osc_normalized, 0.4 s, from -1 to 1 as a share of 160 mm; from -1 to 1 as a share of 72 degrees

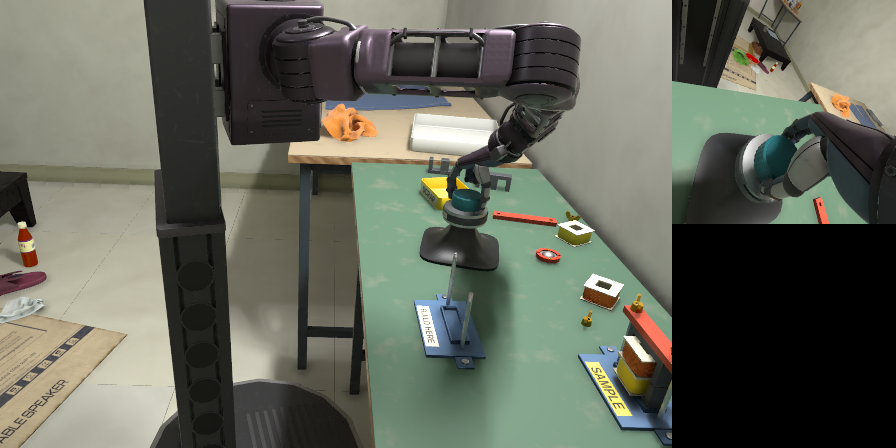R 409 -86 911, 0 0 -100, -41 91 0, 53, tips 13 6 105, 20 72 105, 5 71 105, -9 34 56, -18 32 50. Base. Camera -135 -960 1338, 27 85 -44, 96 -29 4

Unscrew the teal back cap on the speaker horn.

[0.001, 0.004, -0.019, -0.003, -0.005, 0.622, 0.11, 0.005, 0.121, -0.019, 0.000, -0.046, -0.006, -0.001, -0.045, -0.015, 0.000, -0.001, -0.013, 0.005, 0.000, -0.013, 0.000, 0.000, 0.000]
